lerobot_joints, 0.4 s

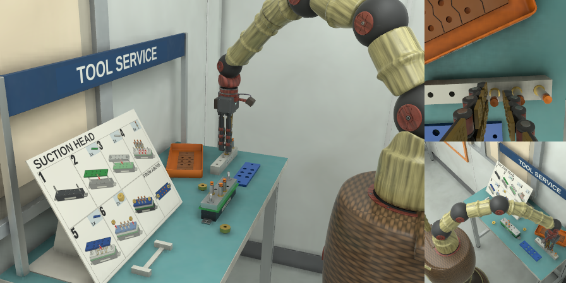R joints 31 41 26 63 0 50 -38, 644 -369 67, 0 1 -100, 11 -99 -1, 21. Torso joints 251. Base. Camera 45 985 605, 41 -85 -34, -90 -44 3
{"j1.pos": 31.2, "j2.pos": 40.6, "j3.pos": 26.4, "j4.pos": 62.9, "j5.pos": 0.4, "j6.pos": 50.2, "j7.pos": -37.7, "grip.pos": 16, "t1.pos": 251.1, "forward.pos": 0.0, "left.pos": 0.0, "turn_left.pos": 0.0}

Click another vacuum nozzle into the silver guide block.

{"j1.pos": 31.2, "j2.pos": 40.6, "j3.pos": 26.4, "j4.pos": 62.9, "j5.pos": 0.4, "j6.pos": 50.1, "j7.pos": -37.7, "grip.pos": 0, "t1.pos": 251.1, "forward.pos": 0.1, "left.pos": -0.1, "turn_left.pos": 0.0}
